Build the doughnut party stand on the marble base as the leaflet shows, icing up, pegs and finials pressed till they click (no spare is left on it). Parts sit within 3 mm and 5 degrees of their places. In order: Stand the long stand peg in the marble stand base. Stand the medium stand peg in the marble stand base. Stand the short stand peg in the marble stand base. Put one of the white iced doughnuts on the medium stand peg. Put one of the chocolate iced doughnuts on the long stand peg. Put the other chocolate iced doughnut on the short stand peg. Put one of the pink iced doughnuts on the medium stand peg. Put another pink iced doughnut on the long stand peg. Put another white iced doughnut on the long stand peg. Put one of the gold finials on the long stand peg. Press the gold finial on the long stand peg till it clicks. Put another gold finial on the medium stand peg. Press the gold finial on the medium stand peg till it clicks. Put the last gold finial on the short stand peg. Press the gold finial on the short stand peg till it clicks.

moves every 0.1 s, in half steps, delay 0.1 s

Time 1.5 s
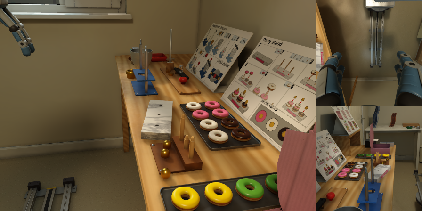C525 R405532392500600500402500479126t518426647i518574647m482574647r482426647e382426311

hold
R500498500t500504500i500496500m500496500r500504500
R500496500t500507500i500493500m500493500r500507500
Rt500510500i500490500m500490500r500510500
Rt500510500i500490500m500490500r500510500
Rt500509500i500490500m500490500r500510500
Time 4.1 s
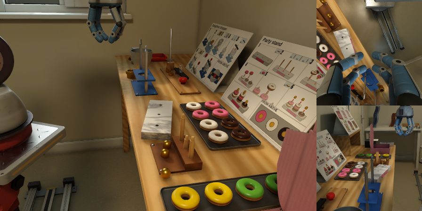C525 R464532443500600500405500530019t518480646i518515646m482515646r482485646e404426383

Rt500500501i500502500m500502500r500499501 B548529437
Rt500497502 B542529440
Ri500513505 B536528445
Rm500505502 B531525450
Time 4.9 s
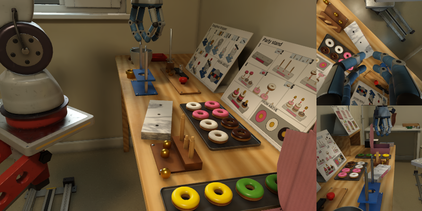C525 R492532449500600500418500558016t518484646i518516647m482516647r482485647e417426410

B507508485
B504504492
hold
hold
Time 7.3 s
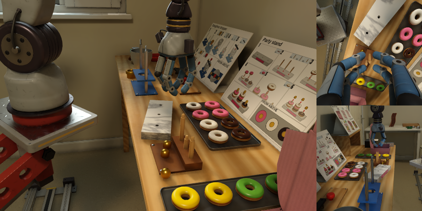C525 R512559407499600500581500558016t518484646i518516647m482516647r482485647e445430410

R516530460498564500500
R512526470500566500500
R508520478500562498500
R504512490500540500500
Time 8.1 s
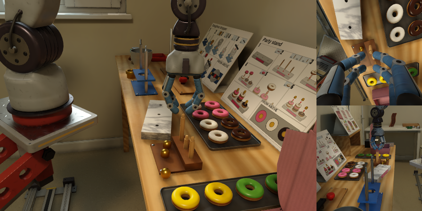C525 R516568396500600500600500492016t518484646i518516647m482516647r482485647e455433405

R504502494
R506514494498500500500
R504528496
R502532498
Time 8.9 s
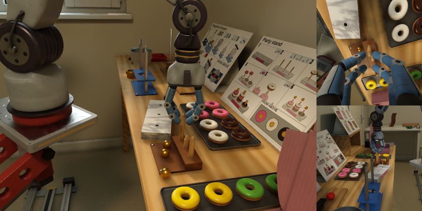C525 R517575394500600500600500493010t518487647i518513647m482514647r482487647e461436404

Rt500507497i500488495m500488495r500511495
Rt500515492i500477488m500477488r500523488
Rt500516492i500476487m500477488r500523488
Ri500478489m500482491r500518491
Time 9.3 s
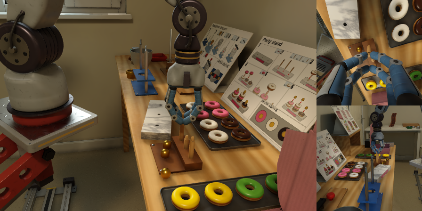C525 R517575394500600500600500493002t518491645i518509645m482505644r482495644e461436404

Rt500515493m500481490r500519490
R500500500500498500500t500514493r500518490
R500494500t500513494i500480490m500483491r500517491
R500486500t500512494i500481491m500484492r500516492
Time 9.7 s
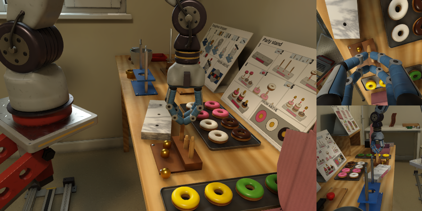C525 R517575394500600499600500493001t518492645i518509645m482505644r482495644e461436404

R500474500t500511495i500482492m500485493r500515493
R498466502t500511495i500484492m500486493r500514493
R494460514t500510495i500485493m500487494r500513494
R488460532t500510495i500486493m500488494r500512494
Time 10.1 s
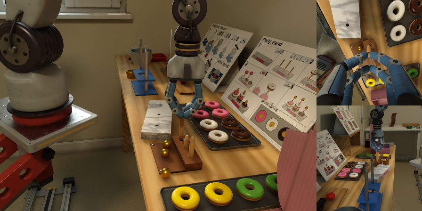C525 R517570395500600499600500493002t518491646i518509646m482506645r482495644e457434405

R475470562t500509496i500487494m500490495r500510495
R463484588i500488495
R457494601
R457498603
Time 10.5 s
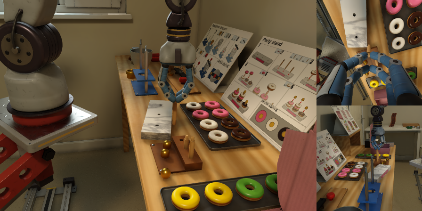C525 R511564408500600499600500493003t518490646i518509646m482506645r482495644e449431410

R459500602
R461502596
R467504578
R477508558t500509496i500488495m500491496r500509496
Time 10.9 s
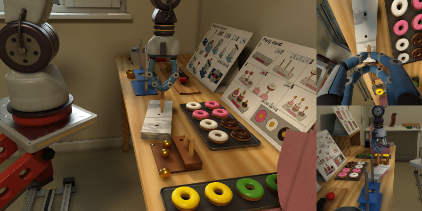C525 R503564428500600499600500494003t518490646i518509646m482506645r482495644e443429416

R490506530
R496504510
hold
Ri500489495
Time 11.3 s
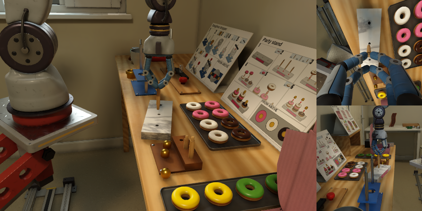C525 R501565434500600499600500493003t518490646i518509646m482506645r482494645e442429419

R500502500
R504516504
R508528506
R506524506
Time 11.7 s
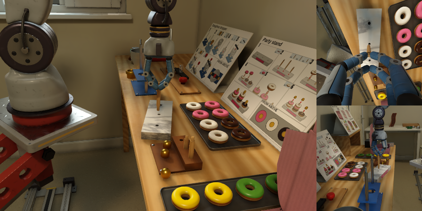C525 R501567434500600499600500493003t518490646i518509646m482506645r482494645e443430419

hold
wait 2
R502502498
R502506498
R502510500
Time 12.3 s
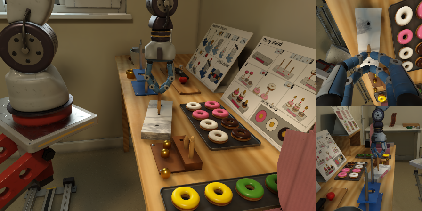C525 R502569435500600499600500493003t518490646i518509646m482506645r482494645e447431420

R500514500
R498518500
R496522500
R496526502
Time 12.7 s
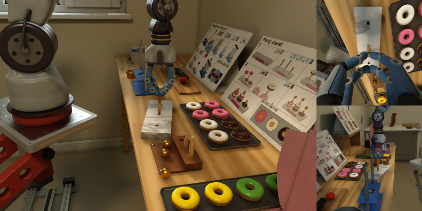C525 R502572435500600499600500493003t518490646i518509646m482506645r482494645e449432421

R498526500
R498526500t500510495i500487495m500489494r500511494
R496526498t500509496i500489496m500491496r500509496
R496522500t500505498i500492498m500495498r500505498
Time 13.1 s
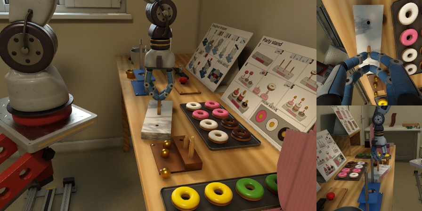C525 R502575435501600500600499494003t518491646i518509645m482506645r482494645e452433421

R496522498t500504499i500493499m500497499r500503499
hold
Rm500496498
R496518500
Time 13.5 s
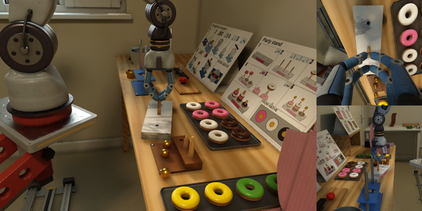C525 R502576435501600501600499493003t518490645i518509644m482507645r482494645e452433421

R498504500
R500492500
R502490500
Rt500506498i500492497m500495498r500505498
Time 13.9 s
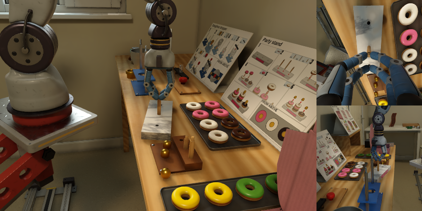C525 R502575435500600500600500493004t518490646i518510646m482507645r482494645e451432421

Rt500507497i500489496m500493497r500507497
R500498500t500508497i500488495m500492497r500508497
Rt500506497i500490496m500493497r500507497
R500500500t500502499i500497499m500498499r500502499
Rt500499500i500501500m500501500r500499500
Rr500499500
R500496498t500499500i500501500m500501500r500499500
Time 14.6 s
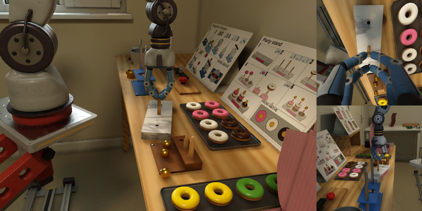C525 R502574435500600499600500493005t518489646i518510646m482507645r482494645e451432421

R502482494t500499500i500501500m500501500r500499500
R506466484t500497500i500503500m500503500r500497500
R517470452t500497500i500504500m500504500r500496500
R527484418500502500500t500497500m500506501r500494501
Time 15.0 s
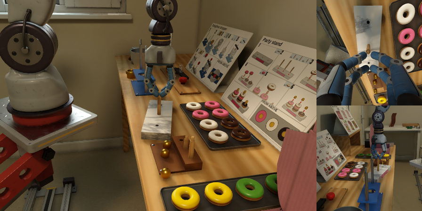C525 R502571433500600499600500494008t518487647i518512646m482509645r482492645e448431420

R533498396i500503500m500505501r500494501
R535506392m500504501
R537510390
R535508390
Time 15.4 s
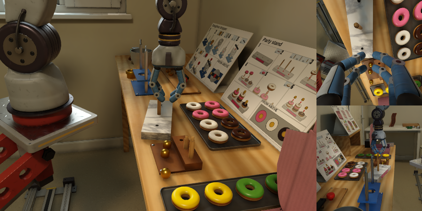C525 R508569415500600500600500493015t518484647i518515646m482514646r482486646e450432413

R535508390
R535508390500500500500m500501500r500499500
R535510392
R533510398
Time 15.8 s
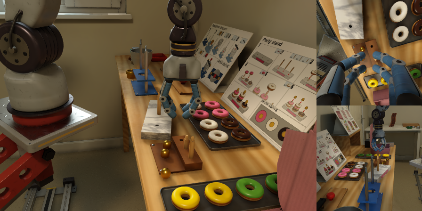C525 R516571392500600501600500493016t518484647i518516646m482515646r482485646e457434404

R527514418
R521514442
R510510470
R504504488
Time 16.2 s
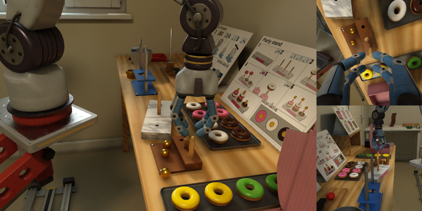C525 R521573376500600501600500493016t518484647i518516646m482516646r482484646e463438395

hold
hold
R498512502
R498522502
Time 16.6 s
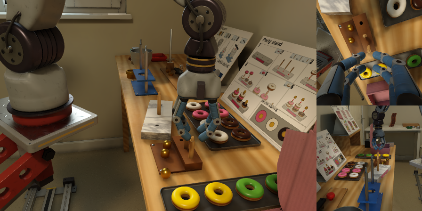C525 R522574374500600500600500493016t518484647i518516646m482516646r482484646e464439395

R498528500
R500524500t500502500i500499500m500499500r500501500
R500520500t500505500i500495500m500495500r500504500
R500514500
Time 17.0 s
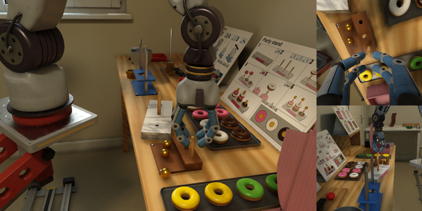C525 R522579374500600500600500493015t518485647i518516646m482516646r482484646e467441393

R500508500t500504500i500495500m500495500r500504500
Rt500501500i500499500m500499500r500501500
Rt500508496i500489495m500489495r500511495
Rt500516492i500477488m500478488r500522489
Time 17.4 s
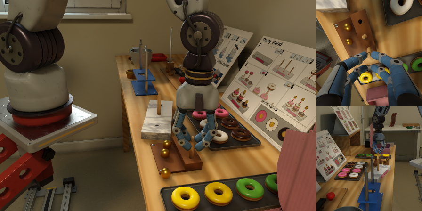C525 R522581374500600500600500493007t518489647i518512647m482511646r482488646e468441393

Rt500520489i500471483m500473484r500527485
hold
Rt500519490i500474485m500478487
R498494500m500478488r500521488
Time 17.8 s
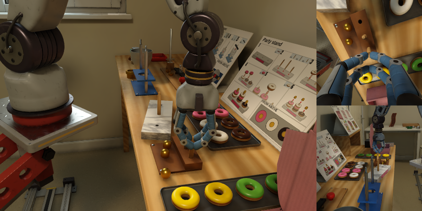C525 R522581374500600500600500493001t518492645i518509645m482505643r482495643e468441393

R498484500t500518491i500475486m500479488
R500474500t500517491r500520489
R502464500i500476487m500480489r500519489
R502448504t500516492i500477488m500481490r500518490
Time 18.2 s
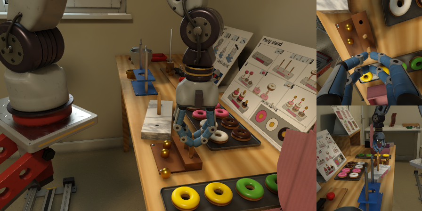C525 R521578374500600500600500493001t518492646i518509645m482505643r482495643e466440394

R504436512i500478489m500482490r500518491
R506426536t500513494i500482491m500486493r500514493
R507428566t500508497i500489496m500493497r500506498
R503448594t500506498i500492498m500496499r500504499
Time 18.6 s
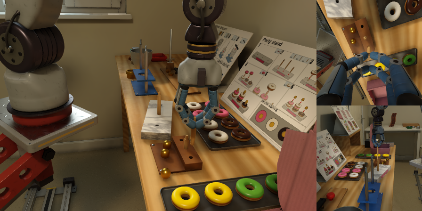C525 R522566377500600500600500493001t518491646i518509645m482505644r482494644e458436398

R499474608t500508496i500490496m500494497r500506497
R491498616i500488495m500493497r500507497
R487510616t500510496i500487494m500491496r500509496
R481516616i500486494
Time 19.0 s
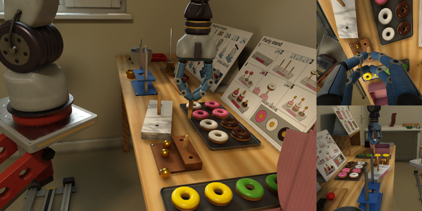C525 R522559398500600500600500493003t518491646i518510646m482506644r482494644e452432407

R477518614t500511495i500485493m500489495r500510495
R473518614
R469518614t500509496i500487495m500492497r500508497
R463518612t500508496i500489495m500493497r500507497
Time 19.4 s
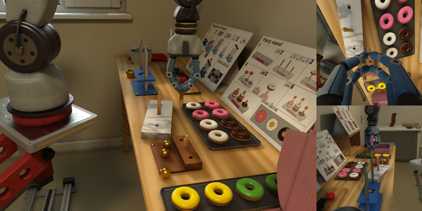C525 R517562421500600499600500493002t518491646i518510646m482505644r482494644e451432415

R459520610t500507497i500489496m500494498r500506498
R455522603i500490496r500505498
R455528595i500491496m500495498
R459532570t500506497m500496498r500504498
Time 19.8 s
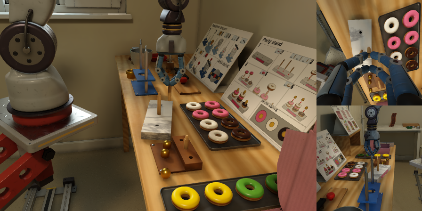C525 R509566444500600499600500493003t518491646i518510646m482506645r482493645e450432423

R469534544t500505498i500492497r500503499
R482522518i500493498m500497499
R494510506t500504498i500495498m500499499r500501499
Rt500504499r500501500
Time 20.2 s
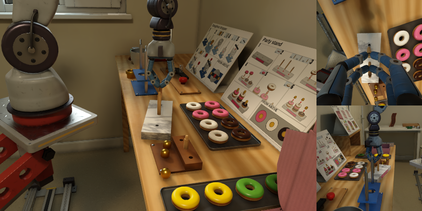C525 R503572454500600500600500493003t518491646i518510646m482506645r482493645e451433429

Ri500495498m500499500
R502502500
R506510504t500504498
R508516508
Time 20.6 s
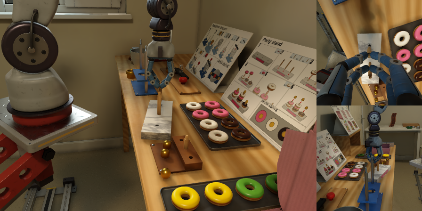C525 R503572454500600500600500493004t518490647i518510646m482507645r482492645e451433429

R506514508
Ri500496499m500500499r500500499
R502500500t500503499i500497499
hold
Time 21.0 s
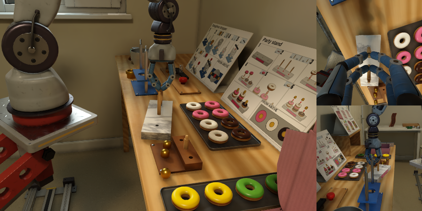C525 R504575455500600500600500493004t518490647i518510646m482507645r482492645e454435431

Rt500504499i500495498m500499500r500501500
Rt500504498
R500502500
R498504498
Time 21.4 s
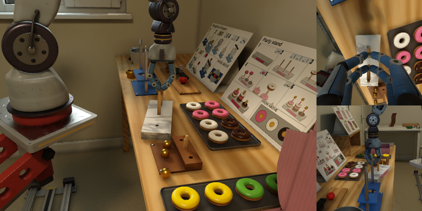C525 R504574455500600500600500493004t518491647i518511647m482507645r482492645e454435431

R498508498
R500510498
R500516500
R496522500
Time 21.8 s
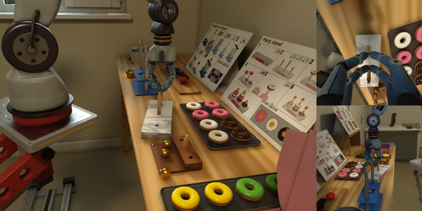C525 R504576455500600500600500493004t518491646i518510647m482507645r482492645e455435431

R494524502
R494526500i500494498m500498499r500502499
R496524500t500505498i500492497m500496498r500504498
R496526498i500491497m500495498r500505498
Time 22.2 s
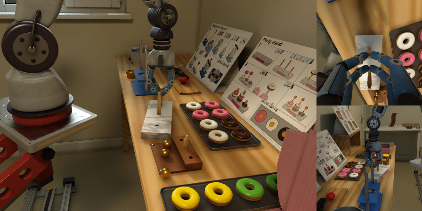C525 R503580455500600501600500493003t518491646i518510646m482507645r482492645e458437432

R496524498i500492497
hold
hold
hold
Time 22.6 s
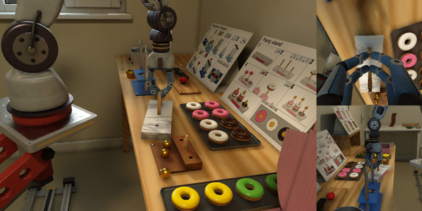C525 R503581455501600501600499493003t518492645i518511645m482506645r482493645e459437433

R500502498
R500490500
R502490500
R500494500t500506498i500491497m500495498r500505498
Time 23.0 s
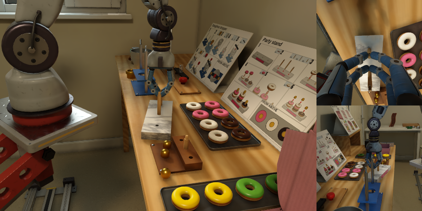C525 R503580455500600501600500493002t519491646i518510646m482506645r482493645e458437432

Rt500507497i500491496m500494497r500506497
Rt500505498i500493497m500496498r500505498
Rt500503499i500495498m500497499r500503499
Rt500501500i500498500m500499500r500501500
R500502500t500499500i500501500m500501500r500499500
Rt500499500
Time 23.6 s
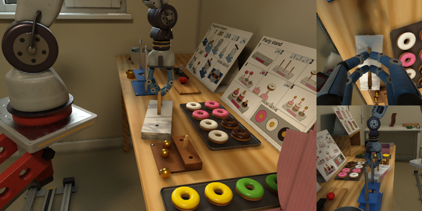C525 R503580455500600500600500493000t519493646i518509646m482506645r482493645e458437433

R500498498t500499500i500501500m500501500r500499500
R500476498t500498500i500501500m500501500r500499500
R502454492t500496500i500503500m500503500r500497500
R506438468t500495500i500505500m500504500r500496500
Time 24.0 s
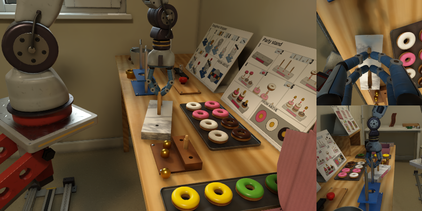C525 R503578455500600500600500493004t519491646i518510646m482507645r482492645e456436432

R515442438t500495500i500504500m500506501r500495501
R521464410i500503500m500506501r500495501
R525494394
R527514386i500501501m500503501
